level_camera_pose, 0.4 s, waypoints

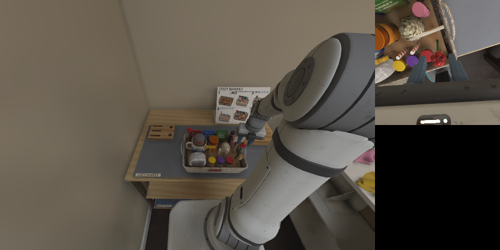R 295 524 402, 1 100 7, 96 1 -27, 40. Base. Camera 748, 0 70 71, 100 0 0
R574631351501600507596501473040 B500500500

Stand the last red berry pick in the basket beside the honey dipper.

R580614352501600504596500473080
